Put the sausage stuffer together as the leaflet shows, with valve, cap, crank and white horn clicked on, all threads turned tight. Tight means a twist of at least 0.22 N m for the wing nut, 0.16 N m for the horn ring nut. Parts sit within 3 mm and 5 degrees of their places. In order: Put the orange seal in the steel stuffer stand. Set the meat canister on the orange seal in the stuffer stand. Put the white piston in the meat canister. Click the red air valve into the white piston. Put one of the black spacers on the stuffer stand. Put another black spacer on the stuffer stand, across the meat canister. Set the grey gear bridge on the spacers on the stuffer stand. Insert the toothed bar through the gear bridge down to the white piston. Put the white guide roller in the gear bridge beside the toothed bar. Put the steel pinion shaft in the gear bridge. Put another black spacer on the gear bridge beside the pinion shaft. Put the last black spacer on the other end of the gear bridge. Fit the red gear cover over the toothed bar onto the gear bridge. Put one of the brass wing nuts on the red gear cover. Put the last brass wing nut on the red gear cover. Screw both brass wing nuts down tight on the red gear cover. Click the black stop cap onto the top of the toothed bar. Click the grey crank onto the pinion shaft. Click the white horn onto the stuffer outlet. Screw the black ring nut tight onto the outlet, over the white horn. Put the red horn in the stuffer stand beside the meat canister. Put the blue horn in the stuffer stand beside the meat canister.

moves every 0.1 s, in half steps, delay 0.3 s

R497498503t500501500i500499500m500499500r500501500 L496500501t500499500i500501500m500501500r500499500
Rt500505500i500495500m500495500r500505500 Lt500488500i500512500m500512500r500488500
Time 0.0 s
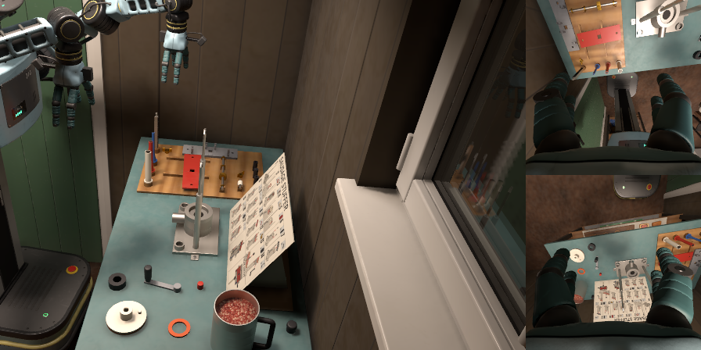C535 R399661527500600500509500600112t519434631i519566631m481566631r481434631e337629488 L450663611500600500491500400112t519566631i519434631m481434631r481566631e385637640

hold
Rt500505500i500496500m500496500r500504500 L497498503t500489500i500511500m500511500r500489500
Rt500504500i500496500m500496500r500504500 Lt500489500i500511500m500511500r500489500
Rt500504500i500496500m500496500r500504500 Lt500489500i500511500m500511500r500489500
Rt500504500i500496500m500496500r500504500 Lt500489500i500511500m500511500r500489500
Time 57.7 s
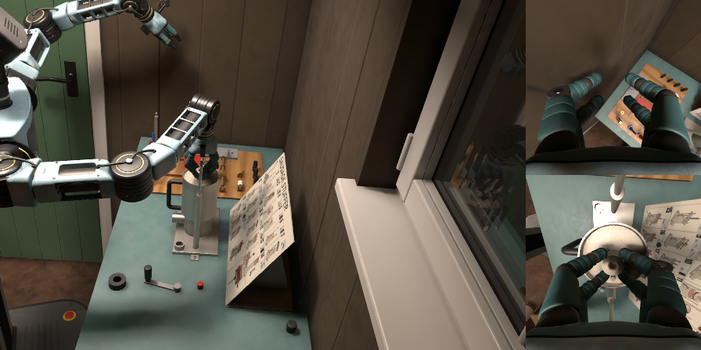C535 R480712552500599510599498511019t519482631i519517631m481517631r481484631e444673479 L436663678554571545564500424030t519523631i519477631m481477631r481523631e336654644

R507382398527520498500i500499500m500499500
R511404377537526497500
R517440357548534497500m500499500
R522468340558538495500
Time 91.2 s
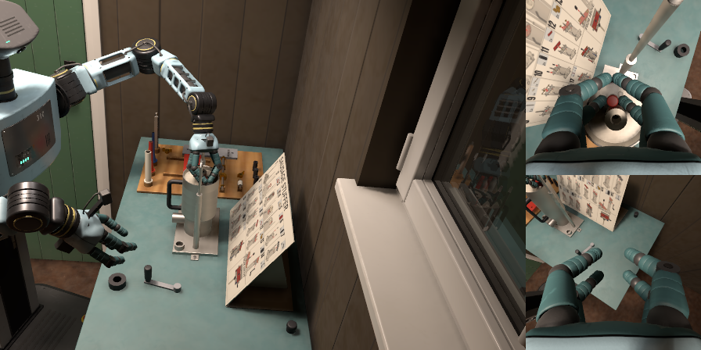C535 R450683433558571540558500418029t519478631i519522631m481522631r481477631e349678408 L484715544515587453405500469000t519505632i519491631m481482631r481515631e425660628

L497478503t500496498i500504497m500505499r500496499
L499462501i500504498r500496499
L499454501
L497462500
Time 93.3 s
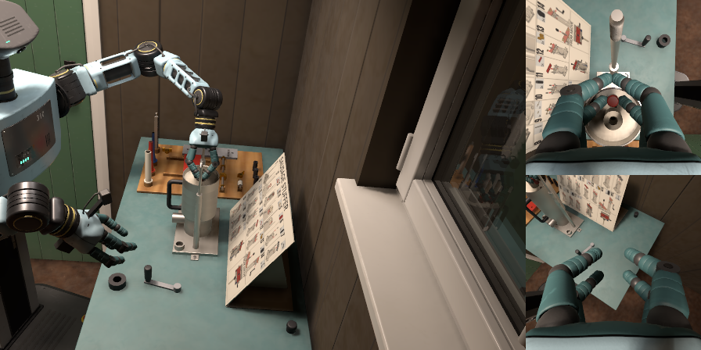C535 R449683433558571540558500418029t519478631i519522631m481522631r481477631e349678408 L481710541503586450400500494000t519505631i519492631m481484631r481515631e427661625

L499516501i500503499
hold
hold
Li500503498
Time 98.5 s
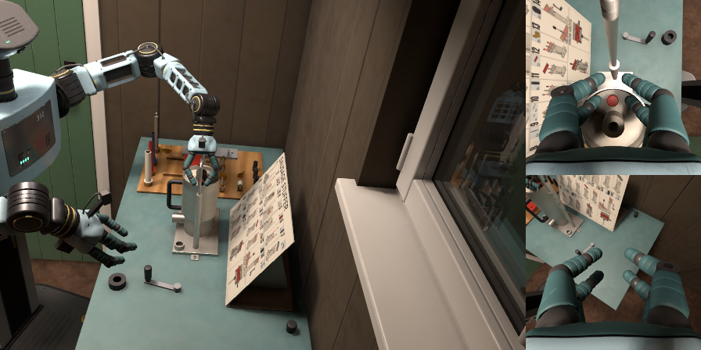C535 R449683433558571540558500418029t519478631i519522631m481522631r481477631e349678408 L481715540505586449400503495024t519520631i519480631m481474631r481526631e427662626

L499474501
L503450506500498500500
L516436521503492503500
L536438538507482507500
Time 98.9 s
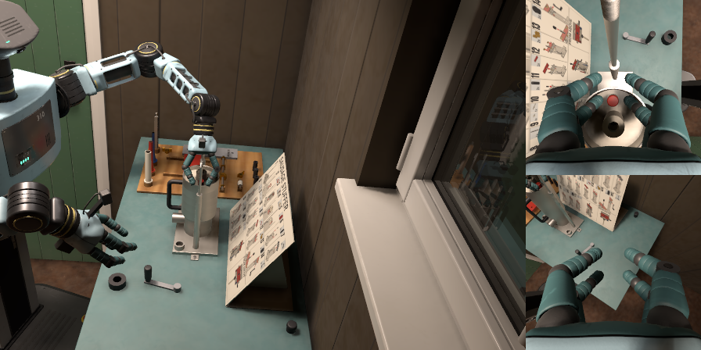C535 R450683433558571541558500418029t519478631i519522631m481522631r481477631e349678408 L481715540505586449400503495030t519523631i519477631m481477631r481524631e427662626

L559460563511466511500
L577484584516448513500e503484486
L587518602516432510500e500490494
L589544612517420505500
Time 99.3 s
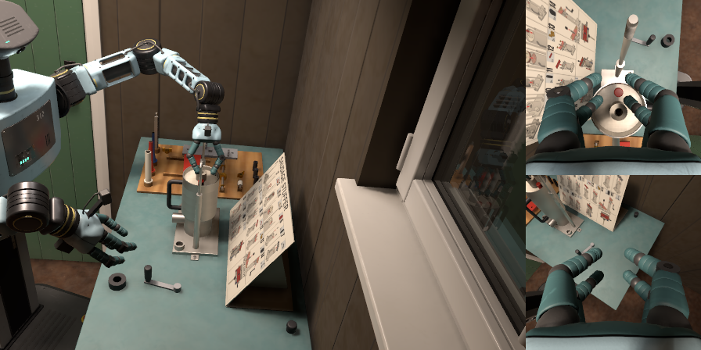C535 R449683433558571540558500418029t519478631i519522631m481522631r481477631e349678408 L484706544506587452401501489030t519523631i519477631m481477631r481523631e426659625

L585568617514412497500
L579584619510408490500
L571596619504408482500e489532534
L563602618501410476500e488546538
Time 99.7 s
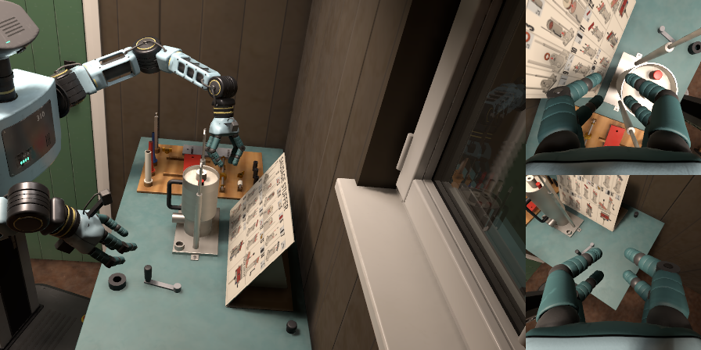C535 R450683433558571540558500418029t519478631i519522631m481522631r481477631e349678408 L499709561517592464412497453030t519523631i519477631m481477631r481523631e426658624

L556606617495412468500e486560543
L551608617491416463500e483560540
L545610614485422458500e482570538
L538608610483430458500e486568528
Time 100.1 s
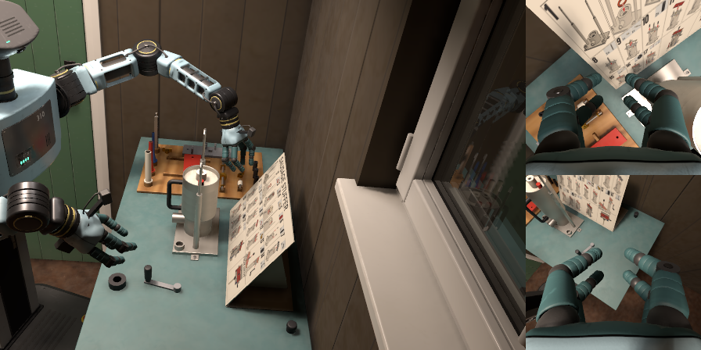C535 R449683433558571541558500418029t519478631i519522631m481522631r481477631e349678408 L512724581539590481447505415030t519523631i519477631m481477631r481523631e425662629

L531596594483444463500
L522578572486460472500
L513548544491476480500
hold
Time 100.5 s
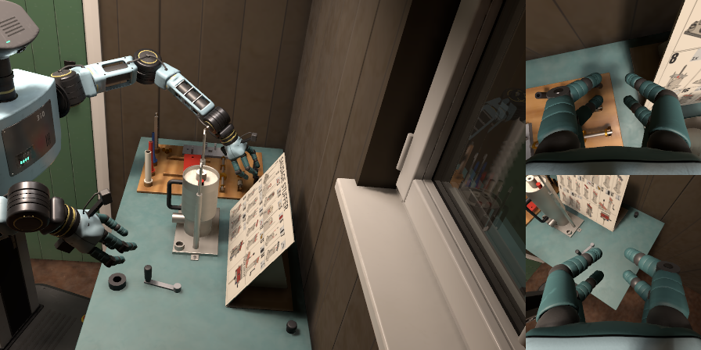C535 R450683433558571540558500418029t519478631i519522631m481522631r481477631e349678408 L520742600563578498491505401030t519523631i519477631m481477631r481523631e422673635

L499508507
hold
hold
hold
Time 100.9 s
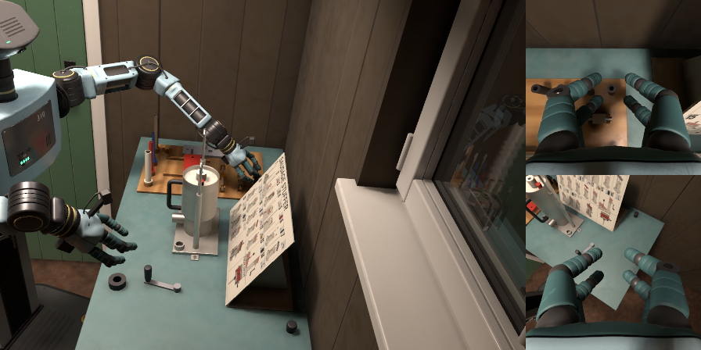C535 R450683434558571540558500418029t519478631i519522631m481522631r481477631e349678408 L523750607570571503505500400030t519523631i519477631m481477631r481523631e421679636

hold
hold
hold
L499498499
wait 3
L510518504
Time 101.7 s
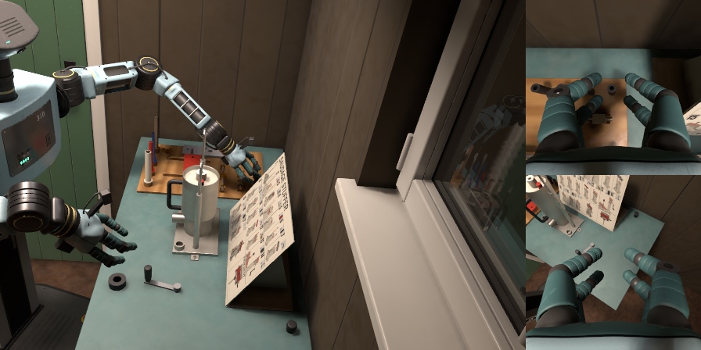C535 R450683433558571540558500418029t519478631i519522631m481522631r481477631e349678408 L523750607571571504505500400030t519523631i519477631m481477631r481523631e421679636

L521534507
L527544507
L527542504499500501500
L521536501
L516530501
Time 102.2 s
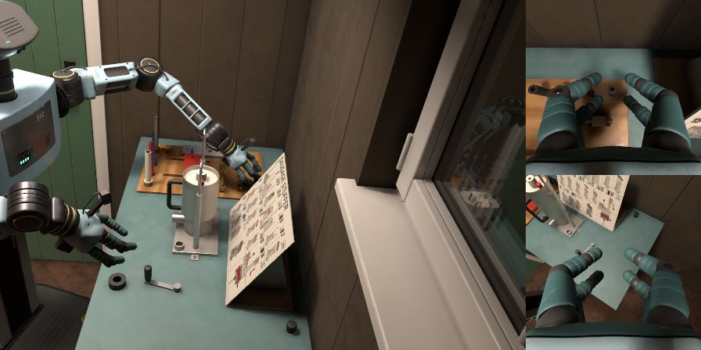C535 R449683433558571540558500418029t519478631i519522631m481522631r481477631e349678408 L524753608570571504505500400030t519523631i519477631m481477631r481523631e423680635

L507520501
L504510501
hold
hold
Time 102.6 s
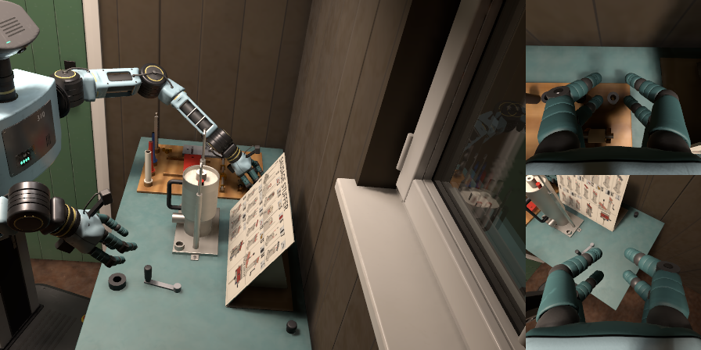C535 R450683433558571540558500418029t519478631i519522631m481522631r481477631e349678408 L529760608570572503505500400030t519523631i519477631m481477631r481523631e427683630

hold
Lt500495500i500505500m500505500r500496500
hold
Li500505500m500505500r500496500
Lt500495500i500505500m500505500r500496500
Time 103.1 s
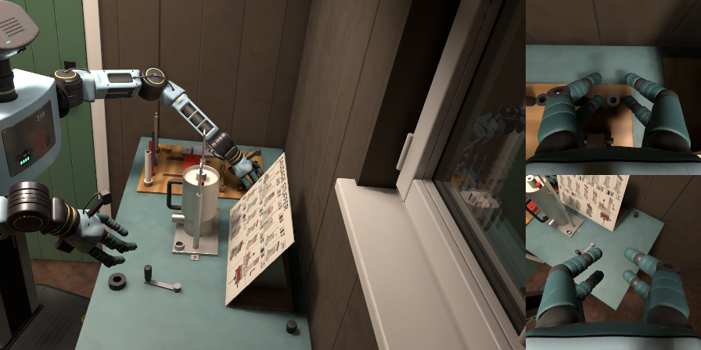C535 R450683433558571540558500418029t519478631i519522631m481522631r481477631e349678408 L530761608570571503505500400030t519523631i519477631m481477631r481523631e427684629

Li500505500m500505500r500496500
Lt500495500i500505500m500505500r500496500
Lt500495500i500505500m500505500r500496500
Lt500495500i500505500m500501500r500501500
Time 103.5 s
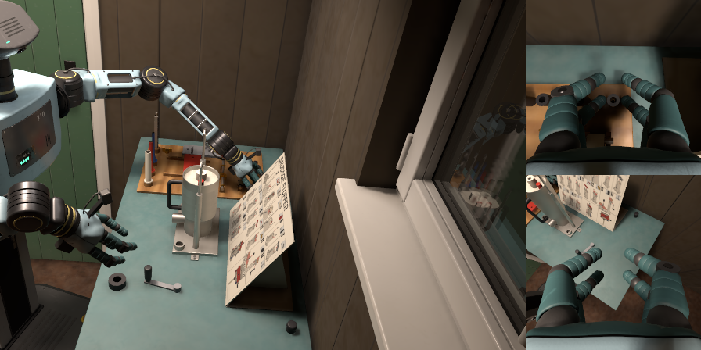C535 R450683433558571540558500418029t519478631i519522631m481522631r481477631e349678408 L530761608570571503505500400019t519518631i519482631m481482631r481519631e427684629

Lt500495500i500505500r500501500
Lt500495500i500505500
Lt500495500i500505500
Lt500496500i500505500r500499500
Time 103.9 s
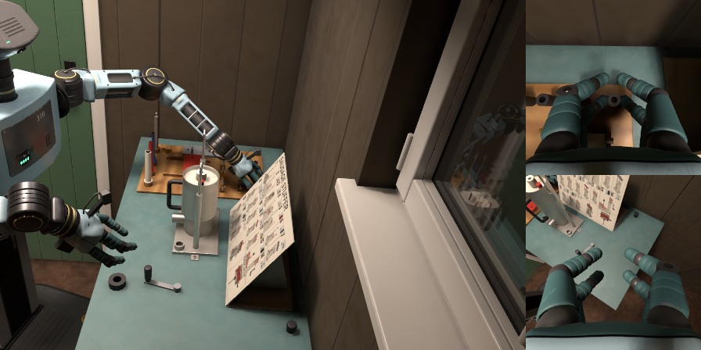C535 R450683433558571540558500418029t519478631i519522631m481522631r481477631e349678408 L530761608570571503505500400007t519511631i519488631m481485632r481517631e427684629

Lt500498498i500505497m500508497r500493498
Lt500493496i500513493m500516494r500485495
L499496501t500498498i500504497m500507497r500494498
L499488501t500499499m500505498r500495498
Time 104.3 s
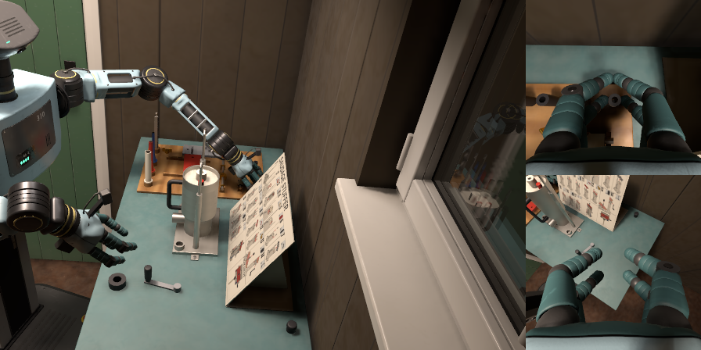C535 R450683433558571540558500418029t519478631i519522631m481522631r481477631e349678408 L530761608570571503505500400000t519506631i519492632m481485632r481518631e427684629

L497476500i500502499
L497462500
L497454500
L497462500
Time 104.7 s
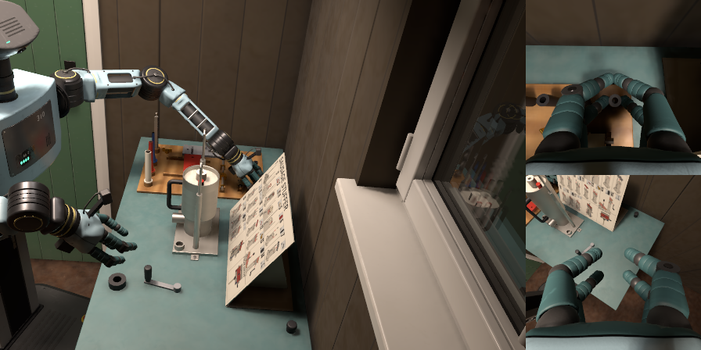C535 R450683433558571540558500418029t519478631i519522631m481522631r481477631e349678408 L530761608570571503505500400000t519506630i519493630m481487631r481517631e427684629

hold
hold
hold
hold
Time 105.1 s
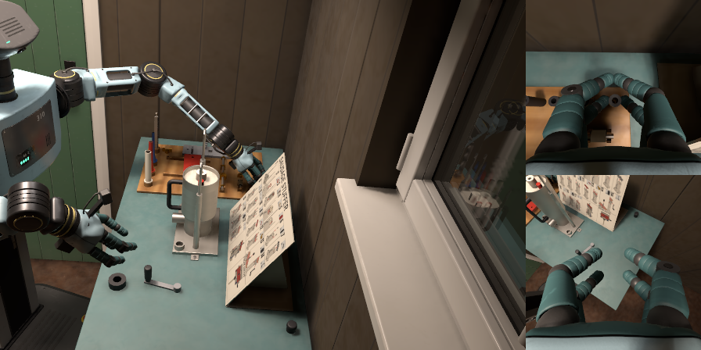C535 R449683433558571540558500418029t519478631i519522631m481522631r481477631e349678408 L530754608570571503505500400000t519507630i519493630m481487631r481517631e426681631

hold
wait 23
L490468490
Re501500501 L481436479500502500500e486470517
L470398465500506500500e479458527
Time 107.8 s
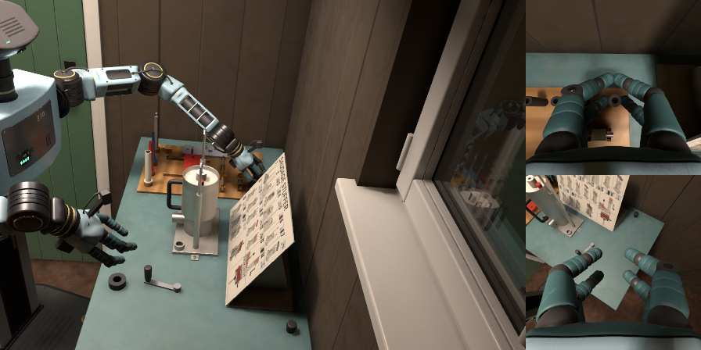C535 R450683433558571540558500418029t519478631i519522631m481522631r481477631e349678408 L530753608570571503505500400000t519507630i519493630m481487631r481517631e426681631

L460376449501512501500e473454530
L453364437501516501500e473456527
L448362427501518504500e473454521
L445366419501520504500
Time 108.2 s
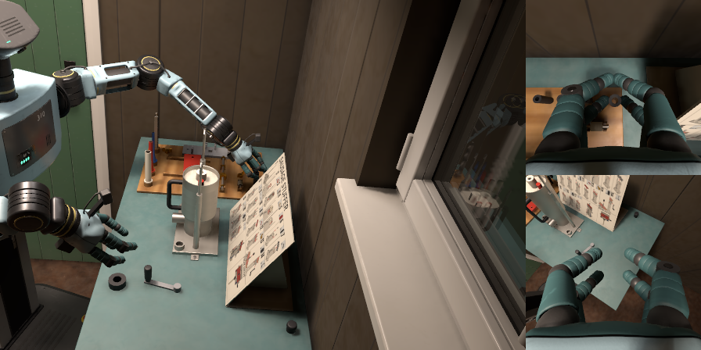C535 R450683434558571541558500418029t519478631i519522631m481522631r481477631e349678408 L527743605570571502503500400000t519507630i519493630m481487631r481517631e424677634

L444370411501520504500
L442376404501520504500
L440382399500518503500
L440388393500514503500
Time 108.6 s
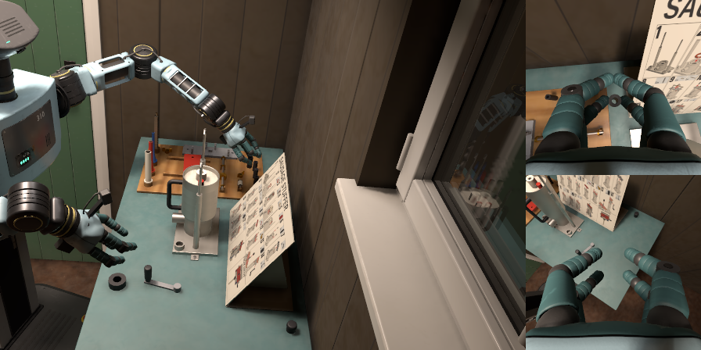C535 R450683433558571541558500418029t519478631i519522631m481522631r481477631e349678408 L519721592569572496493501400000t519507630i519493630m481487631r481517631e419670638

L437392390500508503500
L435396383e522440449
L432402380
L431406376
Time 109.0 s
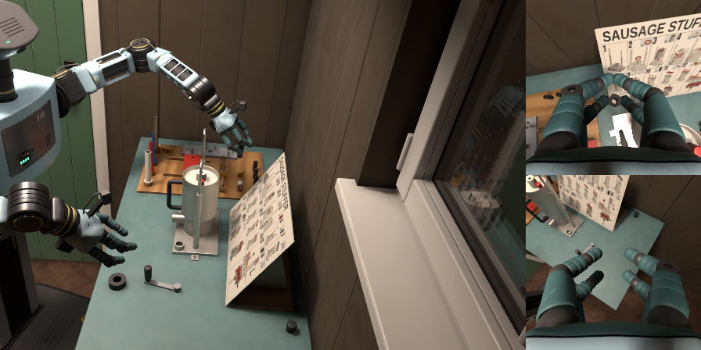C535 R450683433558571540558500418029t519478631i519522631m481522631r481477631e349678408 L509701575568573490484501401000t519507630i519493630m481487631r481517631e418664637

L429412378
L429420378499502501500
L428428382497504500500e513444421
L435448397497506500500e508454432
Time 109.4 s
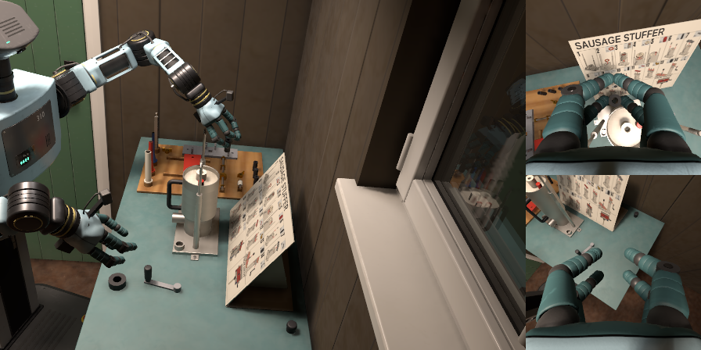C535 R450683433558571540558500418029t519478631i519522631m481522631r481477631e349678408 L499685555567573489483501401000t519507630i519493630m481487631r481517631e422654628

L445470419496506499500
L461504445496506499500
L474526469
L486528486
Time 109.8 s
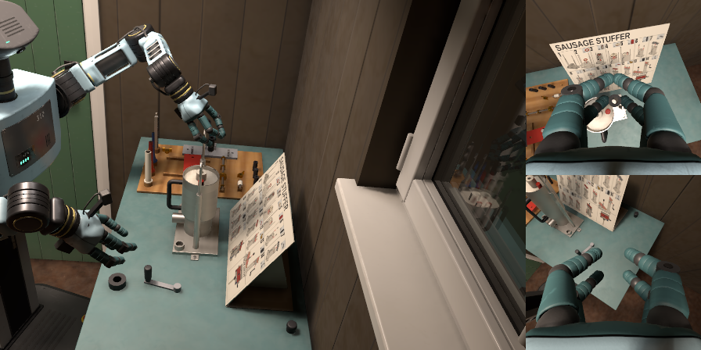C535 R449683433558571540558500418029t519478631i519522631m481522631r481477631e349678408 L488674536567573488481500402000t519507630i519493630m481487631r481517631e425645616

L493518496
hold
hold
hold
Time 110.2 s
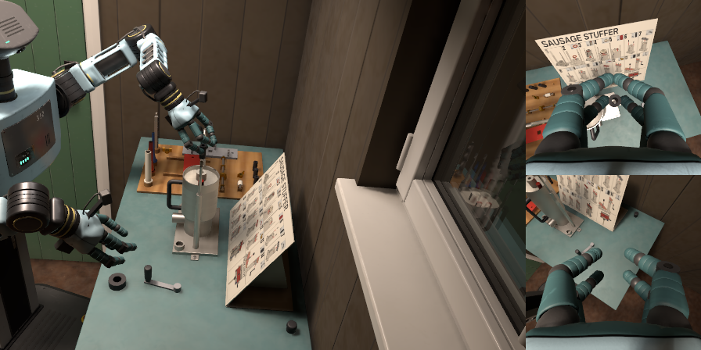C535 R450683433558571541558500418029t519478631i519522631m481522631r481477631e349678408 L484677530567573485479499402000t519507630i519493630m481487631r481517631e426644612

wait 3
L500500506
hold
hold
L499498504
L497498503
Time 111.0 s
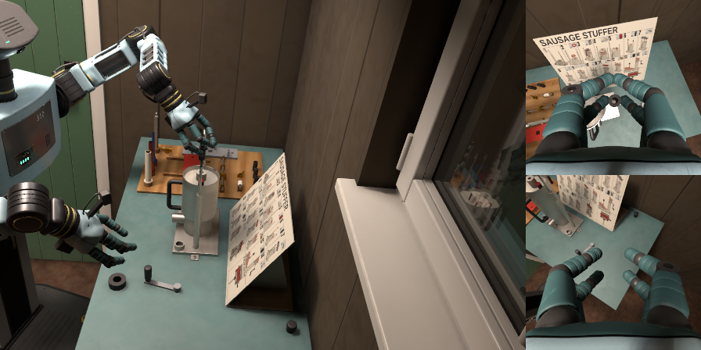C535 R449683433558571541558500418029t519478631i519522631m481522631r481477631e349678408 L484678530567573485479499402000t519507630i519493630m481487631r481517631e426644612

hold
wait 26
L497508503499500499500
L497516503
L497526503
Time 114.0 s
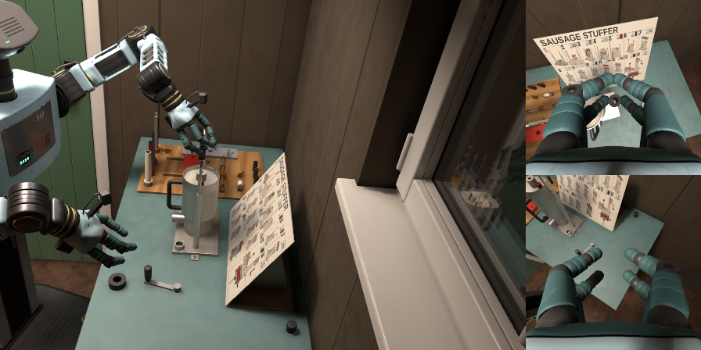C535 R449683433558571541558500418029t519478631i519522631m481522631r481477631e349678408 L484678530567573485479499402000t519507630i519493630m481487631r481517631e426644612

L499530501
L499536501500502500500
L499542501
L497556503
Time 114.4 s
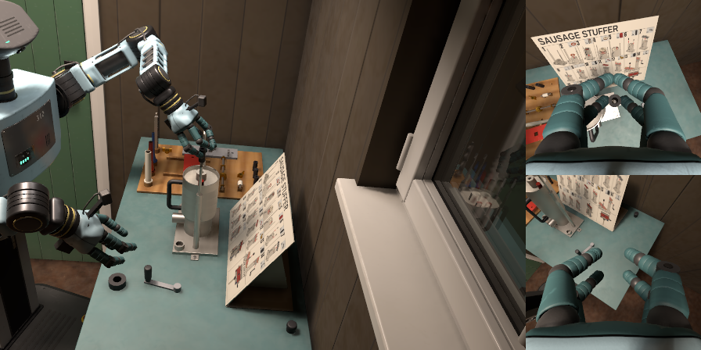C535 R449683433558571541558500418029t519478631i519522631m481522631r481477631e349678408 L484680530567572485479498402000t519507630i519493630m481487631r481517631e426645613

L497566503
L497576503500500500500
L499578504e513522496
L497578503e511520494
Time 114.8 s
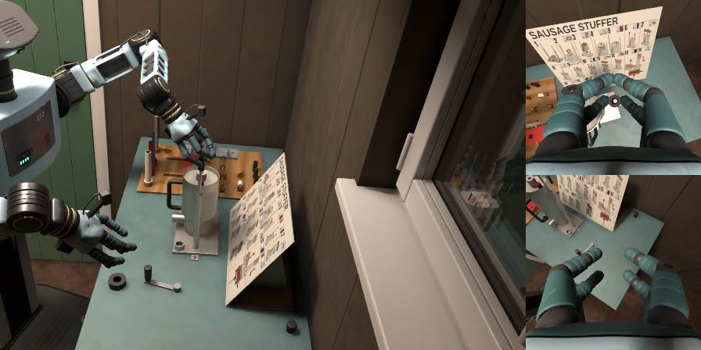C535 R449683433558571541558500418029t519478631i519522631m481522631r481477631e349678408 L484688530567572484479498402000t519507630i519493630m481487631r481517631e427647613

L497572503
L496558504
L497540503
L497524503
